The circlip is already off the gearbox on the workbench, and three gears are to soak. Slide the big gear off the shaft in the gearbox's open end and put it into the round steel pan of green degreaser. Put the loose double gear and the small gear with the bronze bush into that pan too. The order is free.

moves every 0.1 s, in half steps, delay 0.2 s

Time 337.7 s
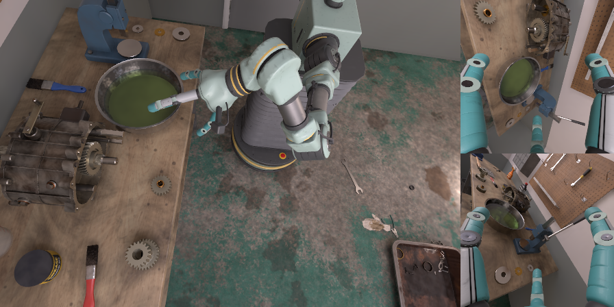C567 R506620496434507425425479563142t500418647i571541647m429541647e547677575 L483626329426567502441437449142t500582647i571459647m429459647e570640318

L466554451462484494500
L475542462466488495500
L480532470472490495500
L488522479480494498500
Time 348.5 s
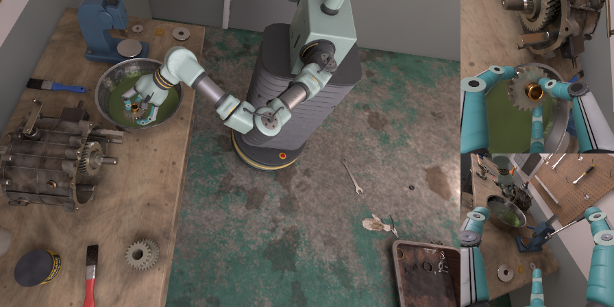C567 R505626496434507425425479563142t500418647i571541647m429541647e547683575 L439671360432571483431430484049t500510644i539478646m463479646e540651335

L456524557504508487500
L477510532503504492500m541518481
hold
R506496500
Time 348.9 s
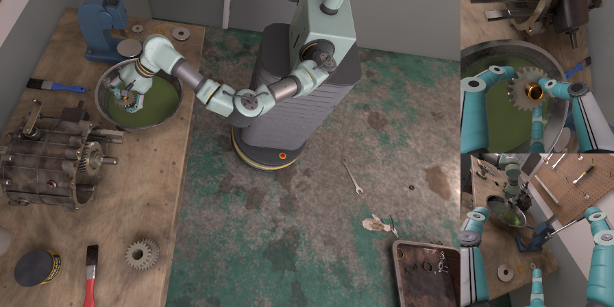C567 R505627497434507425425479563142t500418647i571541647m429541647e547683575 L429676372438577489424437487049t500510644i539478646m463479646e528650348

Lt500482489i457518481m542518480
hold
hold
L500514500500500494500
L496536499501500490500
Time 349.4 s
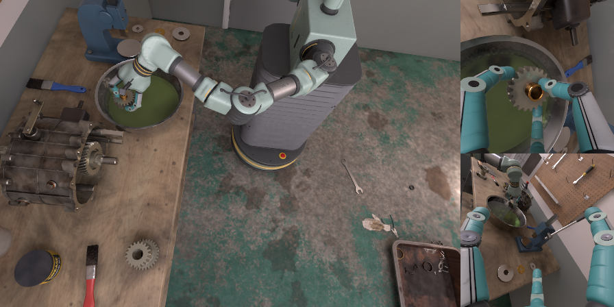C567 R506626496434507425425479563142t500418647i571541647m429541647e547682575 L428677374439578490423438487049t500510644i539478646m463479646e526650351

L492570497503500484500t500483490i457518480m542517481
L492590499503500484500
L496596501
L500586500
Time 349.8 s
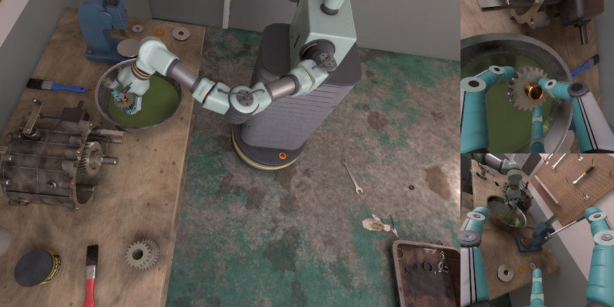C567 R506626496434507425425479563142t500418647i571541647m429541647e547682575 L427683373442581490420442486049t500511644i539478646m463479646e524652352

L504566501
L506546500t500476484i460523482m540523481
L506526500
L504510501
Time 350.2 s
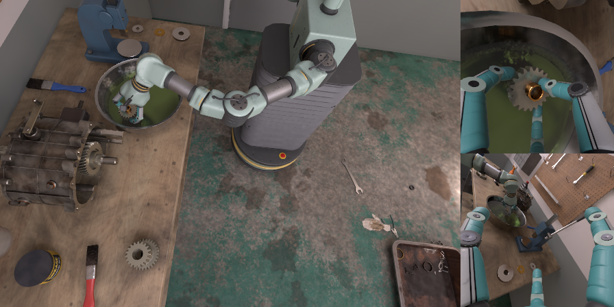C567 R505626496435507425425479563142t500418647i571541647m429541647e547682575 L425699373446584491417446486049t500511644i539478646m463479646e523659353

hold
hold
hold
hold
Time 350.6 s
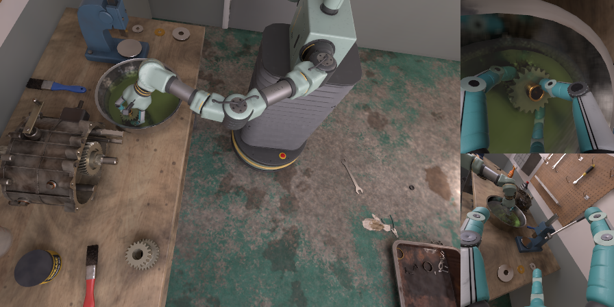C567 R506626496435507425425479563142t500418647i571541647m429541647e547682575 L426703373446584491417446486049t500510644i539479646m463479646e523662353

hold
L504494499
hold
hold
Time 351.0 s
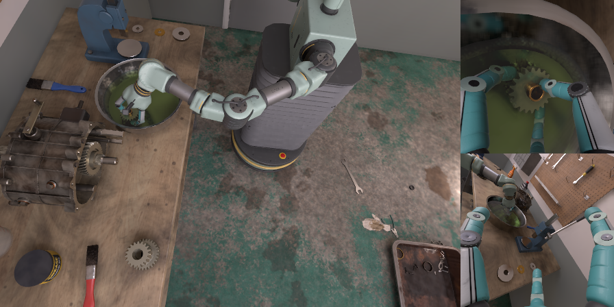C567 R506626496434507425425479563142t500418647i571541647m429541647e547683575 L426703373446584491417446486049t500511644i539479646m463479646e523662353

L504498499t500481488i463520485m536520484
Lt500503499i478511495m520511495
Lt500526503i497500500m501500500
Lt500533503i505495501m493495501
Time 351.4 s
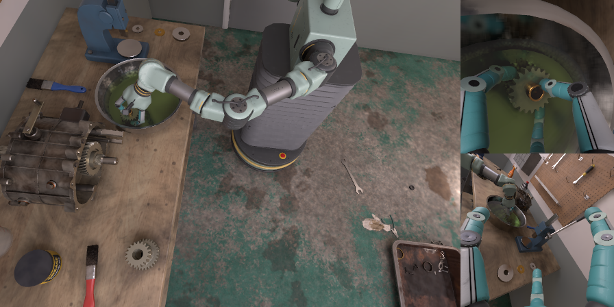C567 R506626497434507425425479563142t500418647i571541647m429541647e547683575 L426703373446584491417446486049t500511644i539479646m463479646e523662353

Lt500536501i506492500m493492500
Lt500520500i505493500m493493500
Lt500508500i502497500m497497500
Lm500499500
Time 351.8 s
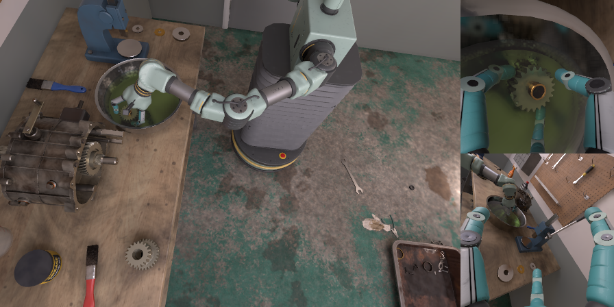C567 R506626497434507425425479563142t500418647i571541647m429541647e547683575 L426703373446584491417446486078t500543647i543476647m458477647e523662353

Lt500499500i499501500m501501500
hold
hold
L508472503t500509500i508496500m493496500
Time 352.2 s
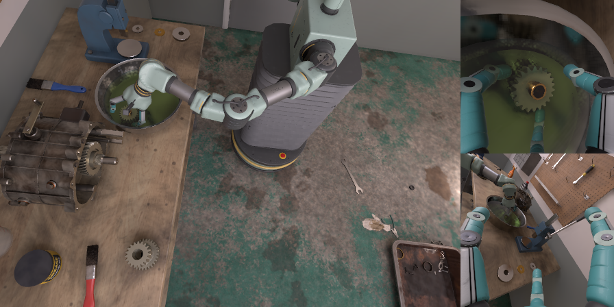C567 R506626497434507425425479563142t500418647i571541647m429541647e547683575 L426703373446584491417446486088t500551647i545474647m455474647e523662353

L516446501i508496500
L532412494499498504500
L547392484497498509500
L561382469494496519500
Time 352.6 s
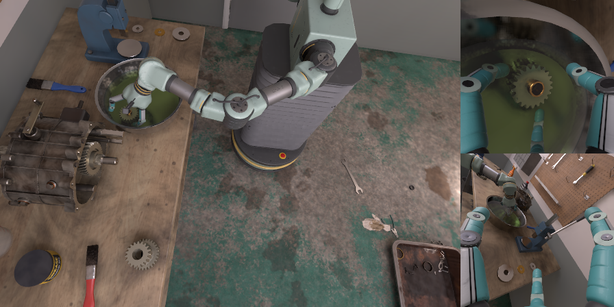C567 R505626497435507425425479563142t500418647i571541647m429541647e547683575 L426700373446584491417446486098t500558647i550472647m451472647e524660352

L571382456494494525500
L578390443493492527500
L579398433494492525500
L576412418492490523500
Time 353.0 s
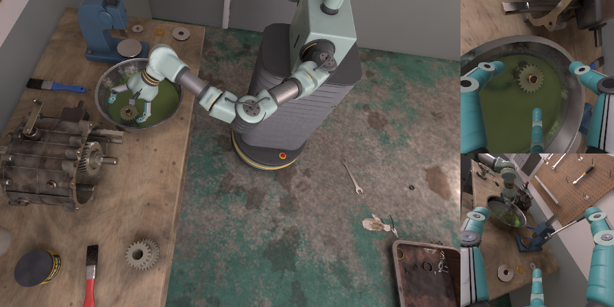C567 R506626497435507425425479563142t500418647i571541647m429541647e547683575 L435682369439579487423438486103t500560647i552470646m448470647e531652343

L572428404494486519500
L566444389495484515500
L563458380497482509500
L559470372496482507500
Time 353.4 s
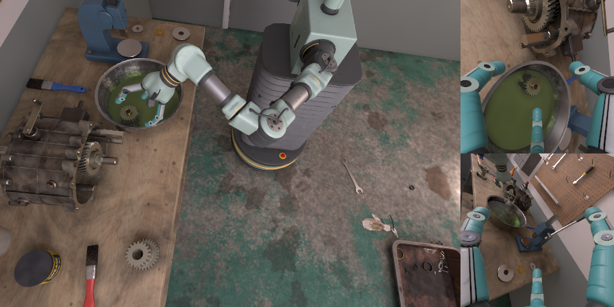C567 R506626497435507425425479563142t500418647i571541647m429541647e547683575 L447667356430569481433427484103t500560647i552470646m448470647e545650331

L554480368497482503500
L550488367499482502500
L548492366499480502500
L547496364499480502500
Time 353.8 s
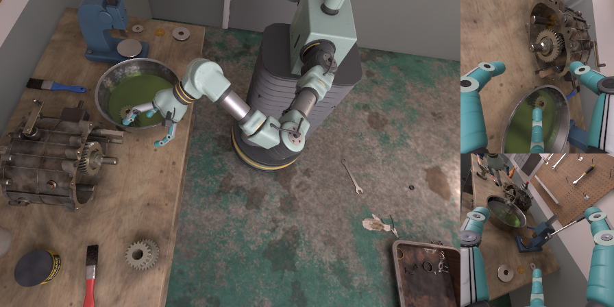C567 R506626496435507425425479563142t500418647i571541647m429541647e547683575 L456661334429565472439424479103t500560647i552470646m448470647e557651323

L547498364497480501500
L543502365497480501500
L540506366497480503500
L534514364496480507500
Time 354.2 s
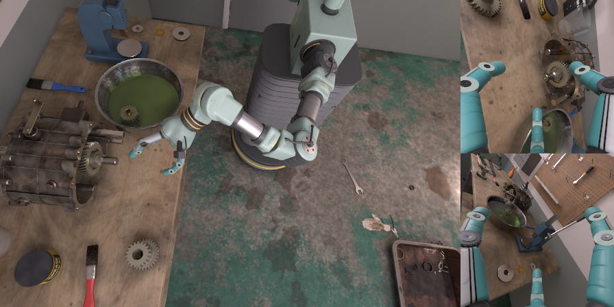C567 R506626496435507425425479563142t500418647i571541647m429541647e547683575 L464661311432564465442423473103t500560647i552470646m448470647e566654318

L528522364495480509500
L517534366491480514500
L504548373487482519500
L488562384483482526500
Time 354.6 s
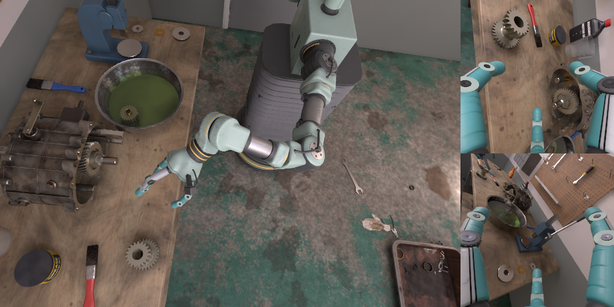C567 R506626496435507425425479563142t500418647i571541647m429541647e547683575 L469663291435562457446422468103t500560647i552470646m448470647e572657316

L478570400480484527500
L474564424483488526500
L480550447485492520500e485514506
L486528472e488506504
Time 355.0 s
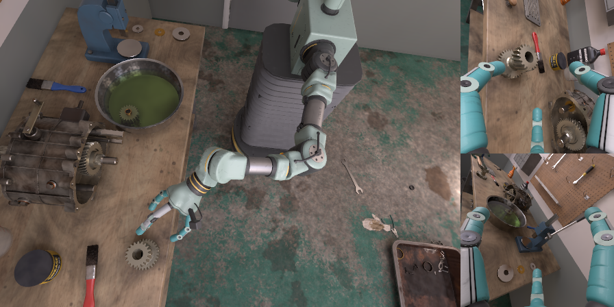C567 R506626496434507425425479563142t500418647i571541647m429541647e547683575 L468673267433550445461413469103t500560647i552470646m448470647e574661315

Le490500505
hold
hold
hold
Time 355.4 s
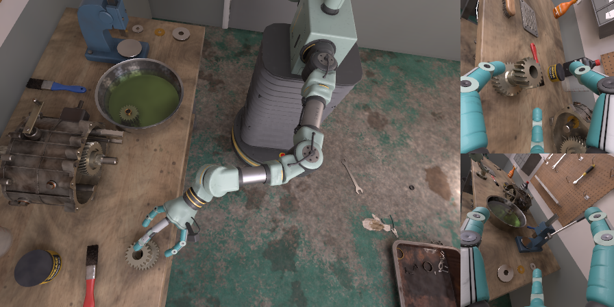C567 R506626496434507425425479563142t500418647i571541647m429541647e547683575 L465680260431540440469409474103t500560647i552470646m448470647e573662315

hold
hold
hold
hold
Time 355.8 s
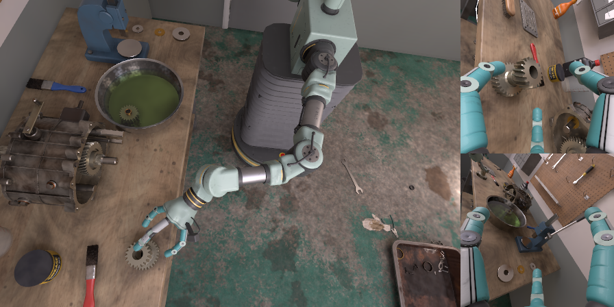C567 R506626496434507425425479563142t500418647i571541647m429541647e547683575 L465680260431540439470408474103t500560647i552470646m448470647e573662315

hold
L492506493503500499500
L482520486506500496500
L469538473506500494500
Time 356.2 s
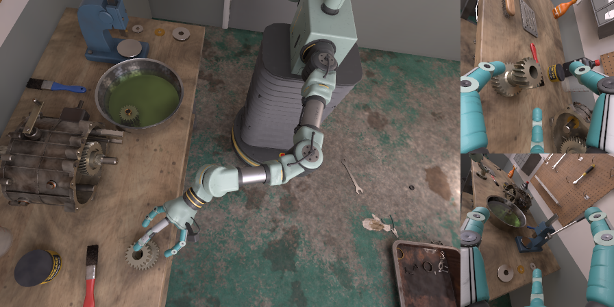C567 R506626496434507425425479563142t500418647i571541647m429541647e547683575 L465680260431540439470408474103t500560647i552470646m448470647e573662315

L461550466507500492500
L461552466506500494500
L466548470504500495500
L474538477
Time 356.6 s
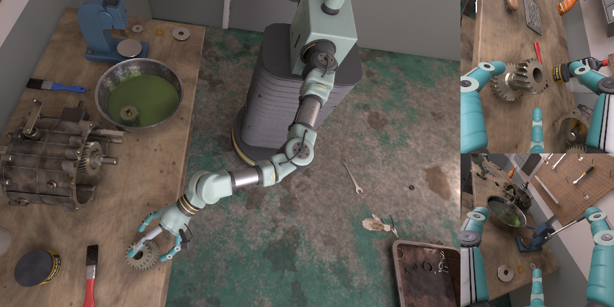C567 R506626496434507425425479563142t500418647i571541647m429541647e547683575 L460685256433544441467410471103t500560647i552470646m448470647e565663318

L482528484
L490516491
hold
hold
